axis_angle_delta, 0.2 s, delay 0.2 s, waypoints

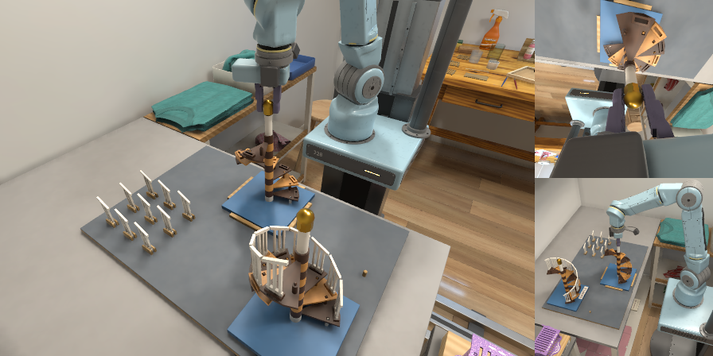R 469 -32 288, -1 -1 -100, 38 -93 0, 22. Base. Camera 939 286 566, -63 -45 -64, -57 82 -1

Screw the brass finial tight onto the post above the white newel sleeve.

position: 0.9 0.0 0.0; rotation: 0.00 0.01 -1.00 47.2; gripper: 0.0
